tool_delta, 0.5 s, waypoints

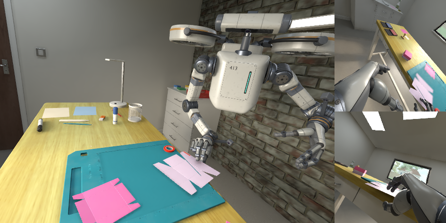R 184 368 566, -30 54 -79, -41 -82 -41, 34, tips 15 22 124, 24 70 125, 6 71 125, -10 40 66, -21 39 59. L 443 226 490, -87 48 9, -9 -33 94, 96, tips 15 12 123, 21 -106 124, 4 -106 125, -13 -107 122, -28 -104 102. Camera 1272, 4 29 96, 99 -12 0

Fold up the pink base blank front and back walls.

R495524511472500488501t500500500i500501500m500500500r499500500l500500501 L500500500
